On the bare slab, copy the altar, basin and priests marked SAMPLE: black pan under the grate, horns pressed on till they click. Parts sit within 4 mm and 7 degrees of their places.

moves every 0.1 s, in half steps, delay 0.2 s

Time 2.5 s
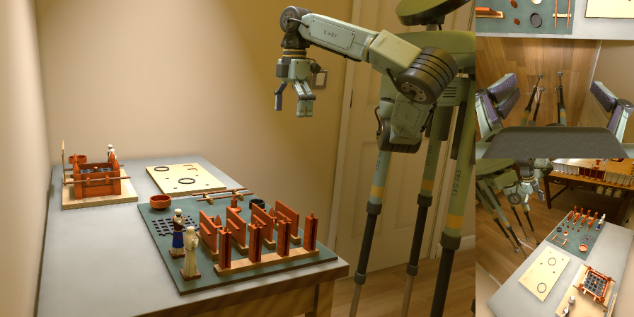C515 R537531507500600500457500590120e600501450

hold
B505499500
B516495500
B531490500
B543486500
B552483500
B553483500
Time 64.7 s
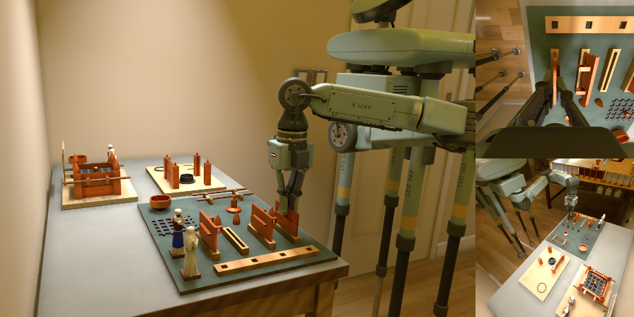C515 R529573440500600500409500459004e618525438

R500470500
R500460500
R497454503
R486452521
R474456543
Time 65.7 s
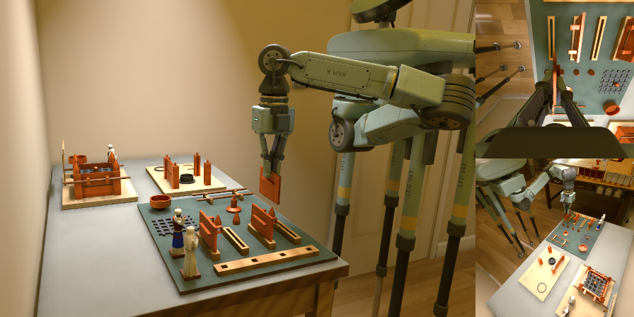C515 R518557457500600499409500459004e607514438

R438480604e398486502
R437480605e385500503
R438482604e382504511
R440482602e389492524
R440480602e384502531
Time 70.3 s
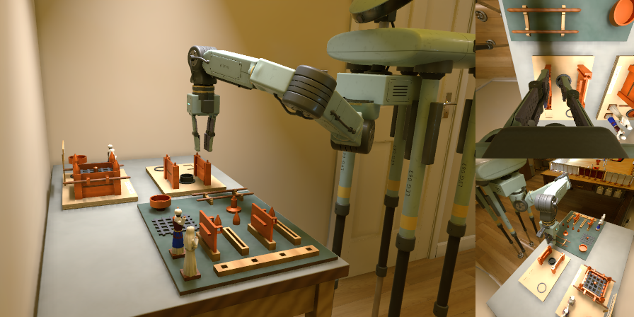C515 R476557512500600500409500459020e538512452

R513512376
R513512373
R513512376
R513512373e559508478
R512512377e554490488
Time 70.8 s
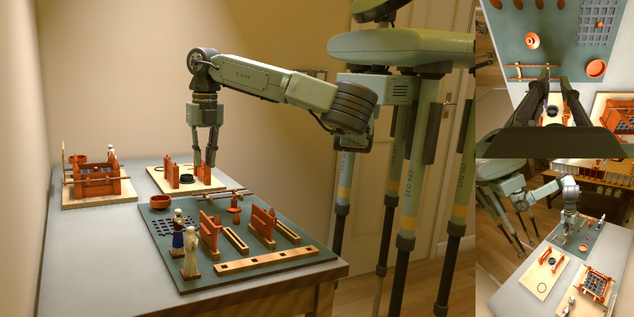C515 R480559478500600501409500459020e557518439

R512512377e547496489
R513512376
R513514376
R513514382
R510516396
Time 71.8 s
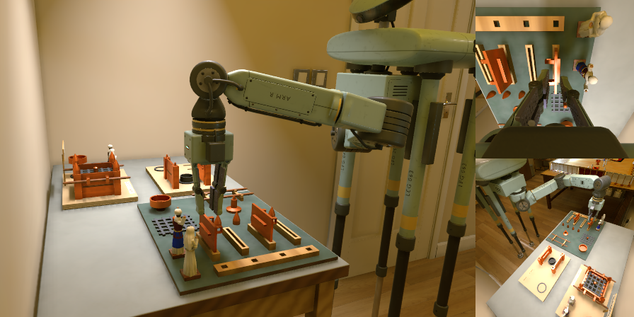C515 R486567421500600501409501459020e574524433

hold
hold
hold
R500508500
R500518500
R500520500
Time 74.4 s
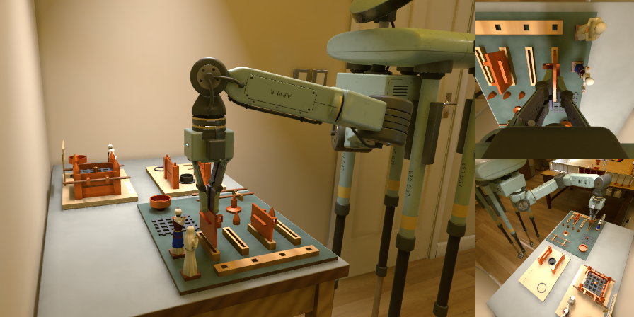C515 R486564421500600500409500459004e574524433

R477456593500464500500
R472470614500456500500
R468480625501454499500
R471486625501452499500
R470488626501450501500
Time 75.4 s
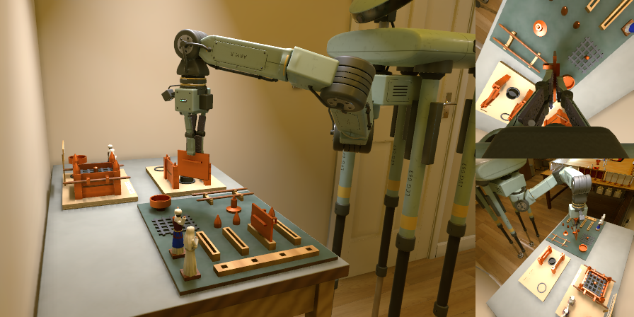C515 R472550477500600500462500407004e556507445

R470490626501452501500e427492551
R468490628501450501500e423502555
R470490626501450501500e427498562
R470496623500452500500e432492571
R473504612500456500500e434508567
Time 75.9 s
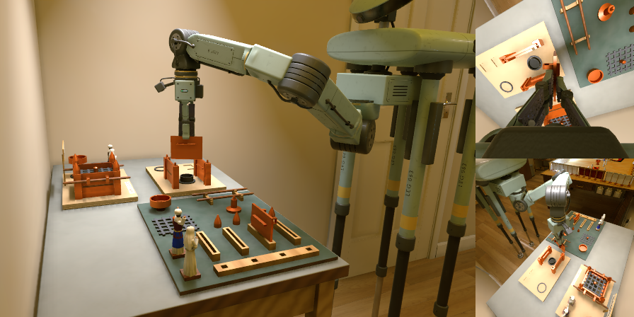C515 R463547511500600500507500400004e536506457

R477510595501462501500e446516556
R483520564501474501500
R490524536501486501500
R497516514501494501500
hold
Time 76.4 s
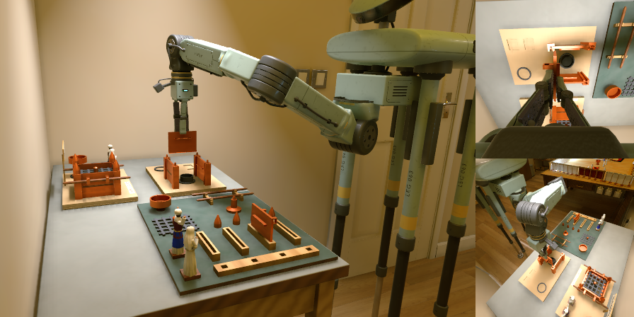C515 R457549536501600500539499408004e520507474

hold
hold
R500506500
R500512500
R500514500
R500518500
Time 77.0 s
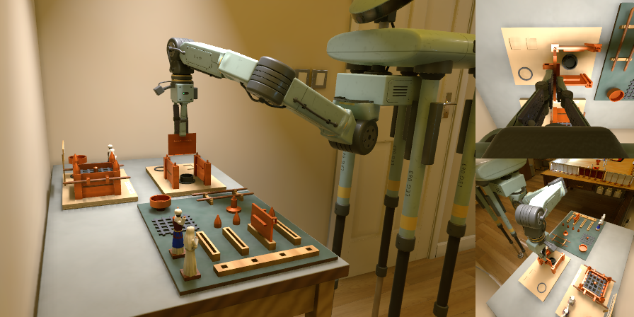C515 R457551537500600500540500409004e519508474

R500528500
R499538499
R499544499
R501544499
R501542501
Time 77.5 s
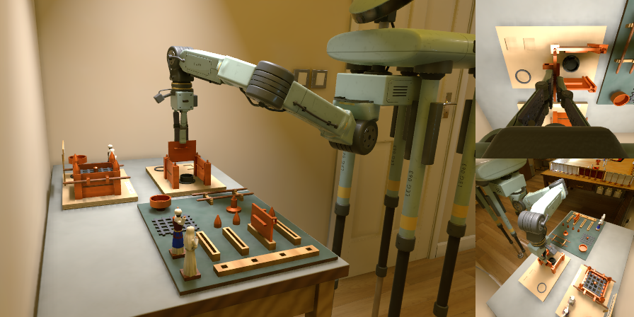C515 R457558537500600500540500408004e519511473

R500540500
R500530500
R501520499
R500510500
hold
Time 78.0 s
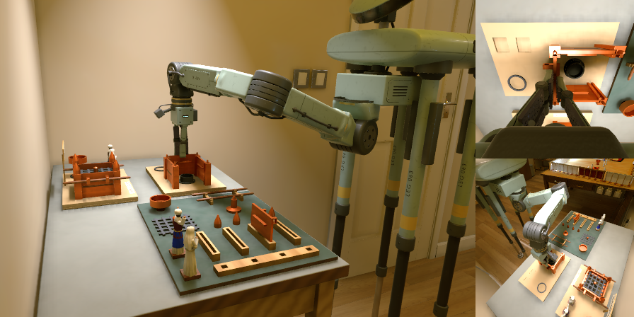C515 R457569537500600500540500408004e518515471

hold
R500502500500500500510
hold
hold
hold
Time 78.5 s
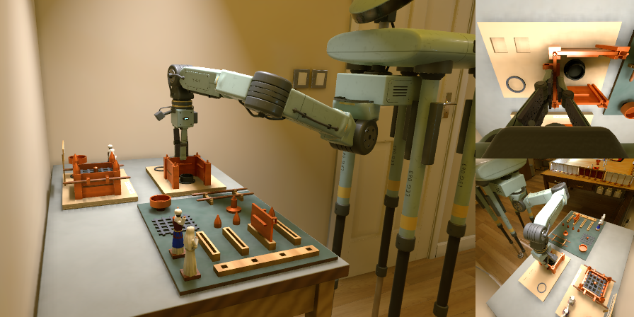C515 R457570537500600500540500409009e518515471

R500490500
R500474500
R508464485500492500504
R524464453500480500500
R541472424500468500500
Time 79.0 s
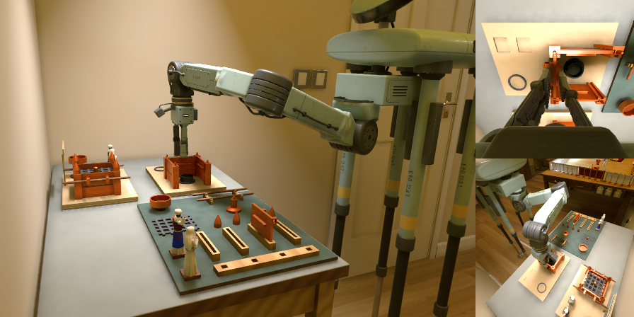C515 R457566537500600500541500409016e518514471

R553486404500458500500
R559498393500452500500e578516417
R561502389501452499500e581532417
R558504389500452497500e588520430
R561504389500452497500
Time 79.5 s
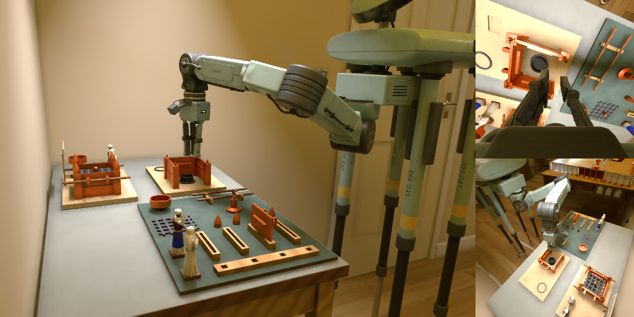C515 R470562514499600500570501429020e534511455

R562504391499452499500
R561506386499452499500
R559506388500452497500
R559506390500452497500
R559504390499452499500
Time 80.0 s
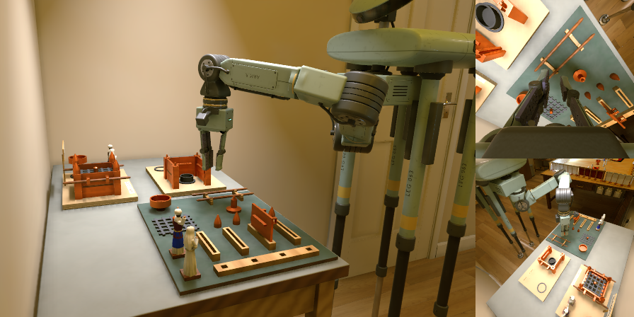C515 R487563483499600500594501467020e562514439

R559504390499452499500e592508488
R561504389499452499500
R561506389499452499500
R558508395499454499500
R549510408500460500500
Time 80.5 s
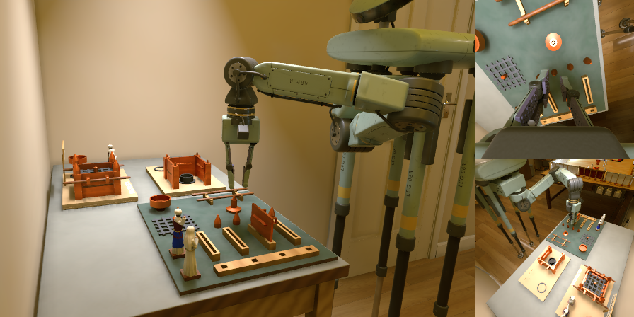C515 R503564454499600500599501511020e589515435

R538512429499470499500
R527514450499480499500
R514510474499488499500
R505504490
hold
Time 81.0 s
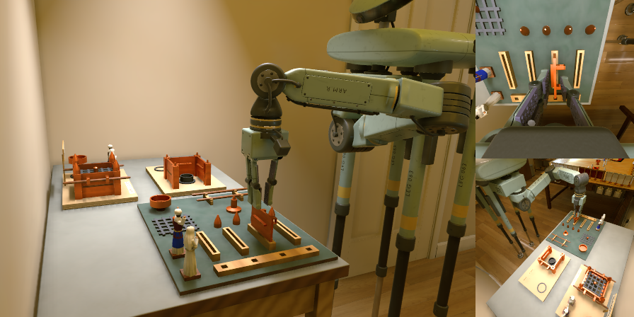C515 R514567434500600500592500540020e604517436

R500500500
hold
R500508500
R500522500
R500530500
R500526500e503520494
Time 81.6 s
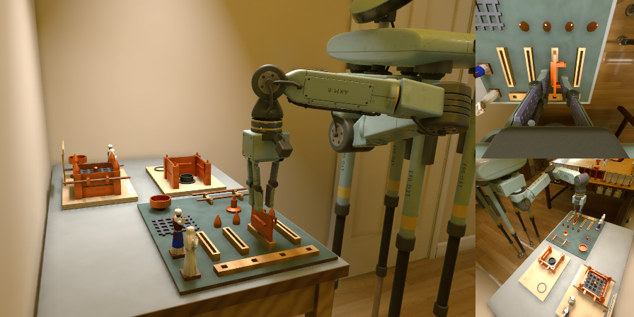C515 R515568433500600500591500541020e604517436

R500516500
hold
hold
R500500500500500500480
hold
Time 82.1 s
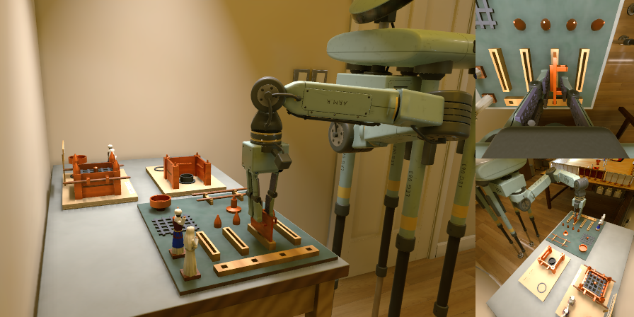C515 R515573433500600500591500541020e604520435

hold
hold
hold
hold
hold
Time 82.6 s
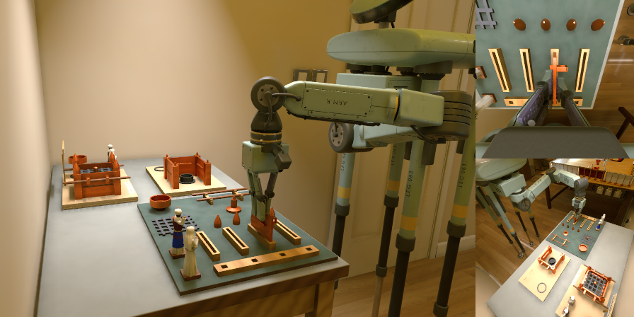C515 R515573433500600500591500541004e604520435

hold
hold
hold
R500484500
R500468500
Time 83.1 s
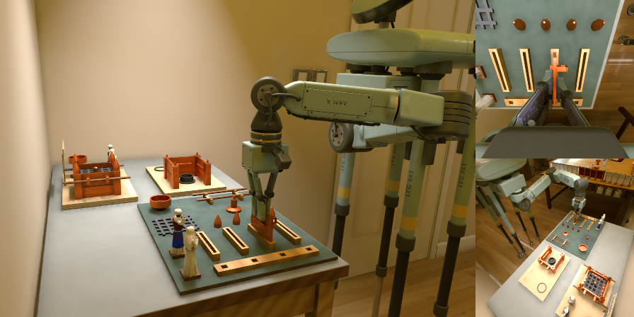C515 R515573433500600500591500541004e604520435

R500456500
R497452506500504500500
R482456530500518500500
R464464561500534500500
R450472587500548500500
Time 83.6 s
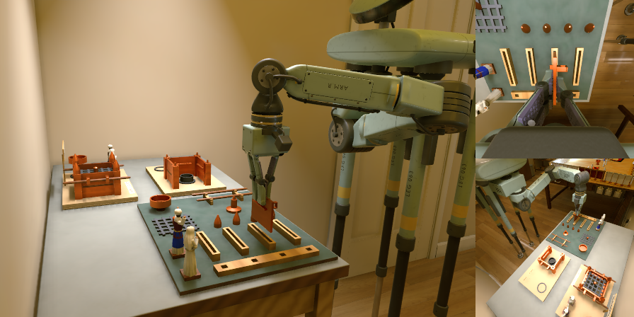C515 R514564435500600500592500538004e604516436

R441478604500556500500
R436484611500560500500
R436486611500560500500e408500501
R435486612501562501500
R436486611503562500500
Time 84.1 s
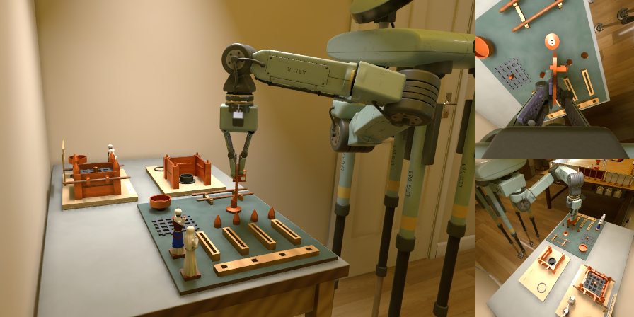C515 R499557460500600499600500491004e587512436

R435486612501562499500
R436488611500562500500
R436488614501562501500
R436488611501560501500
R442492600501556501500
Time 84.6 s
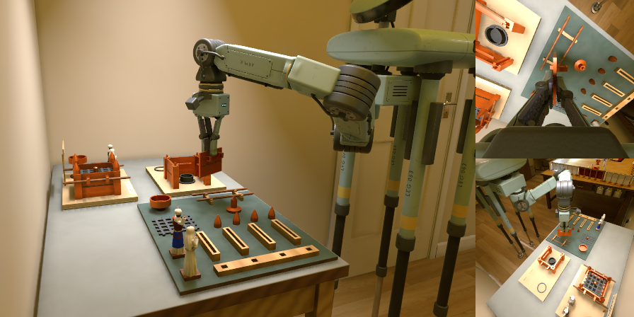C515 R481553490501600499578499437004e558511442

R449496589501550501500e419512548
R462504562500536503500
R476508539501522501500
R489506518501510501500
hold
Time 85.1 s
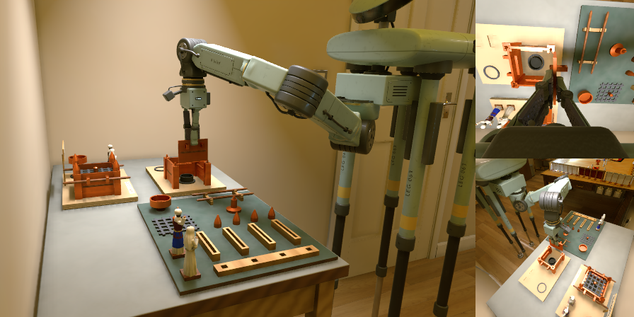C515 R468552513500600499543499410004e534512455

hold
hold
hold
R500504500
R499510499501498501500
R499514499
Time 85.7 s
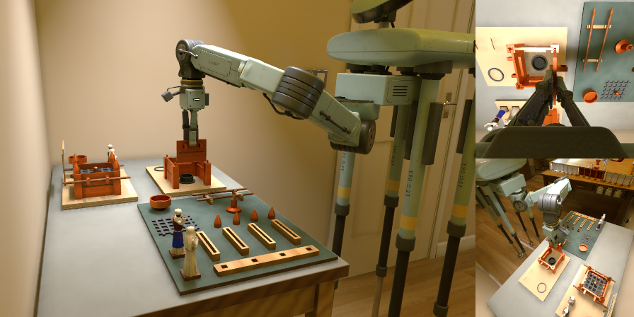C515 R467553514500600500541500409004e533513456

R501518499
R501528501
R500538500
R500544500
R500544500
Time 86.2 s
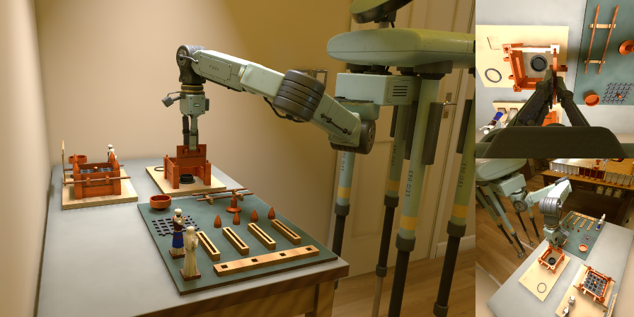C515 R467558514499600500542501409004e533515455

R500542500
R500540500
R500530500
R500520500
R500508500
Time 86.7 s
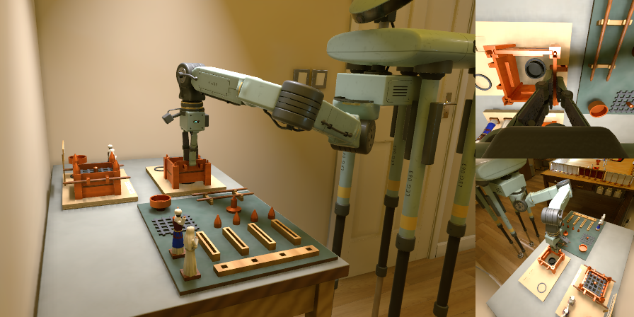C515 R467569514499600500542501409004e533520453

R500502500
hold
hold
R500500500500500500510
hold
hold
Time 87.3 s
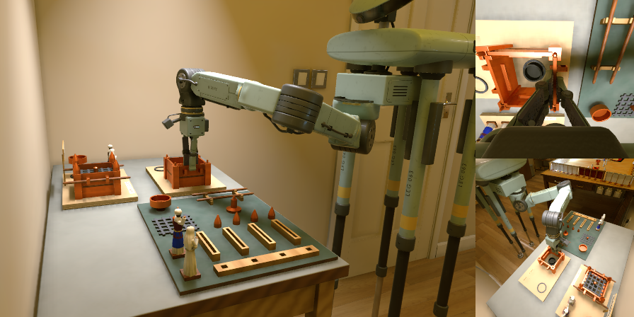C515 R467572514499600500542501409004e532521452

hold
R500492500
R500476500
R500452497
R499430493
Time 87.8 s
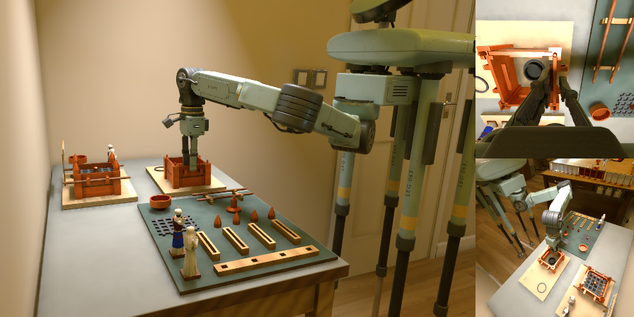C515 R467571514500600500542501409016e533521452

R498440466500500500510
R499472422
R497508391e544520459
R495530380e544534456
R495538380e541534462
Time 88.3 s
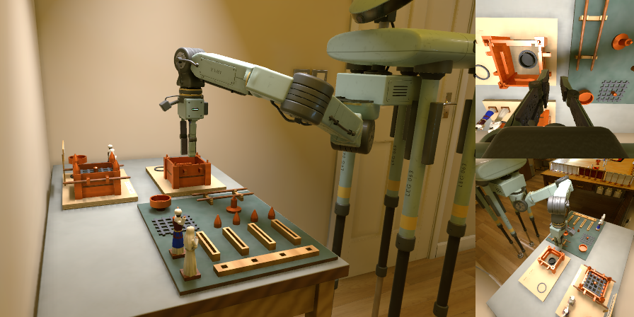C515 R467559503499600500542501409023e537516451

R496540378
R496540378
R495540380497502500500
R496540384
R495538395
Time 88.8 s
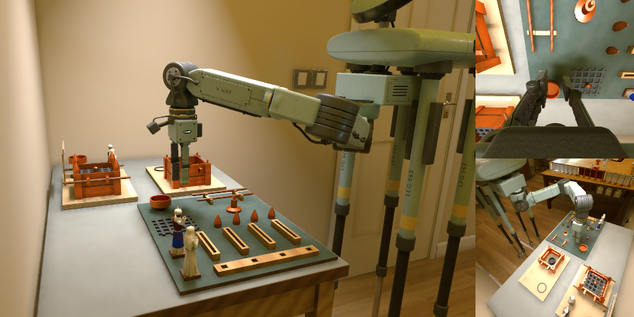C515 R466569470500600501541501409026e549524441

R496534416
R498530450
R499522476
hold
R499500499500500500500
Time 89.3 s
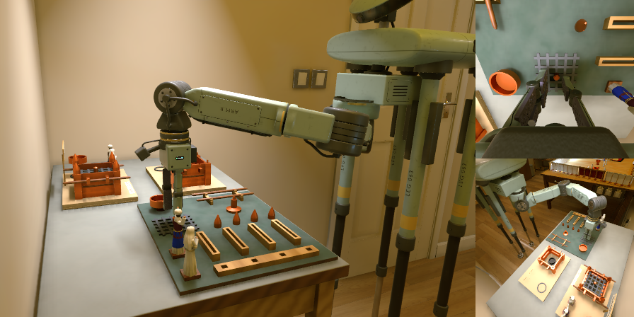C515 R465578448500600500541500409026e554530437

hold
hold
R501514501
R501528501
R500530500
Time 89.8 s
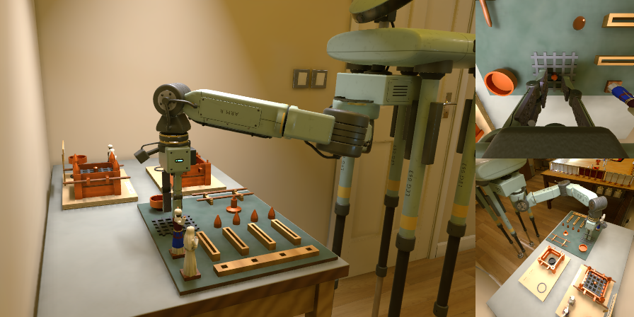C515 R465579448500600500541500409026e554531437

R500522500
R500510500
hold
R500500500
R500500500500500500474
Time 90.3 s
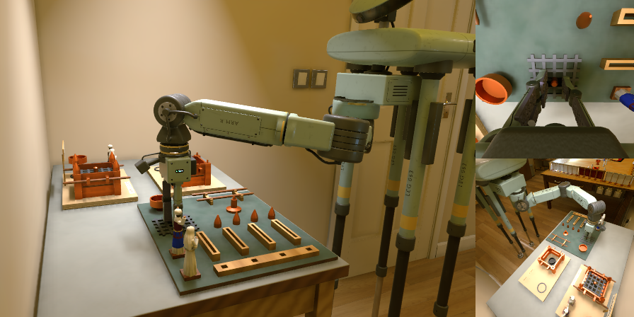C515 R465585448500600500541500409026e555534436

hold
hold
hold
hold
hold
hold
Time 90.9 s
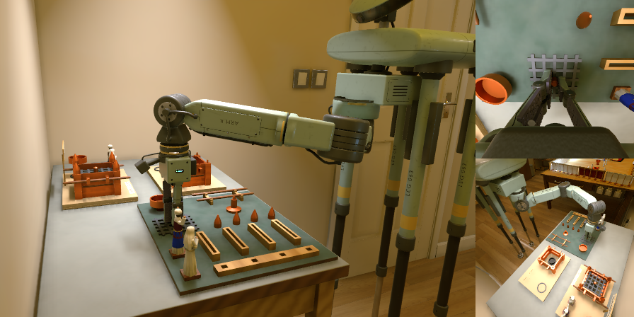C515 R465585448500600500541500409010e555534436

hold
hold
hold
R501486501
R500468506
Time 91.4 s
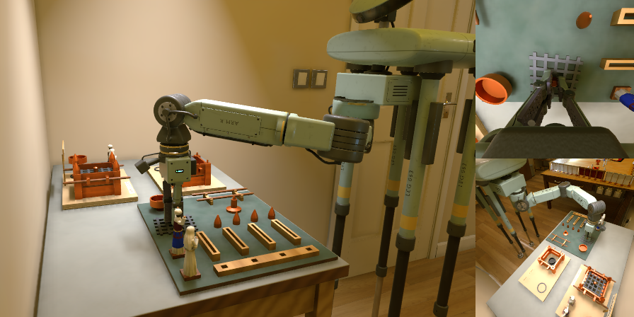C515 R465585448500600500541500409009e555534436

R499448525
R498436551
R497438576
R496446596
R497460609e464480523
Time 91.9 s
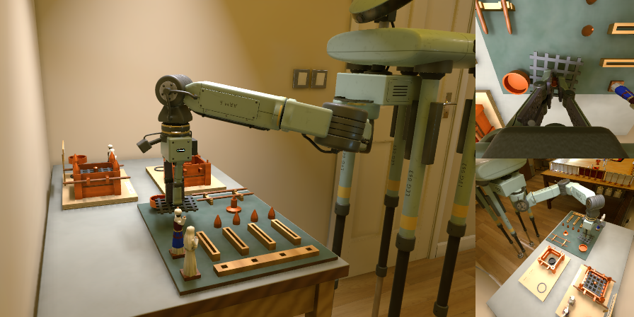C515 R465573456500600500541500409009e553528438

R496466616
R496472616
R496474613
R496476616
R496478616
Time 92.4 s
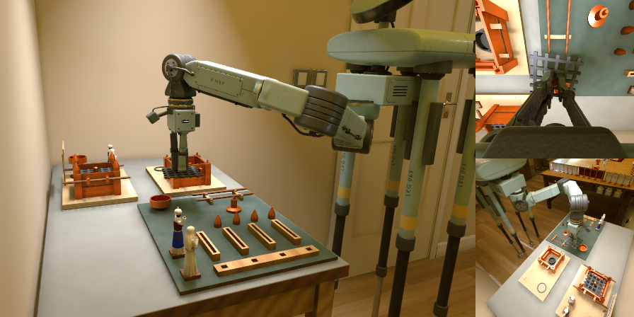C515 R464563486500600500541500409009e544521445

R497482617
R497490609
R495506595
R496518578
R498528551
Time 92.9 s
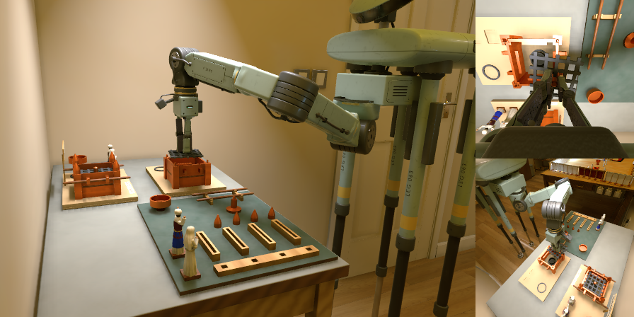C515 R462558516500600500541500409009e530515457

R501528521
R500518506e494516497
hold
hold
hold
